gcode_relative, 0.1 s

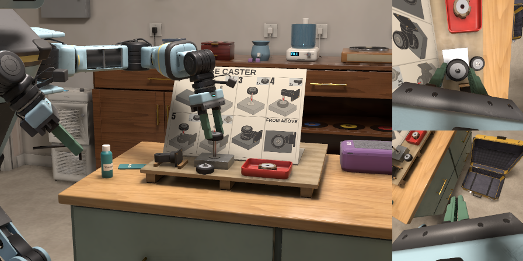R 515 -38 872, 41 49 -77, 76 -65 0, 4. L 523 496 798, 24 -1 -97, -3 -100 0, 50. Base. Camera 1309 -791 1154, -54 81 -23, 84 55 -1

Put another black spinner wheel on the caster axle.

T1 G91 G1 X0.0 Y0.0 Z0.0 A0.0 B0.0 C0.0 S0.1
T2 G91 G1 X0.0 Y-0.1 Z-3.1 A0.0 B0.0 C0.0 S40.6
